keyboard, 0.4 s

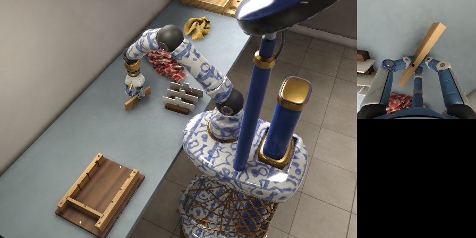R -211 1177 1167, 1 100 -1, -73 1 68, 6, tips 0 -13 146, 6 8 143, -4 8 143. Base. Camera 1232, 0 76 65, 100 1 0

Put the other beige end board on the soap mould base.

> a6 r65 s39 e9 z16
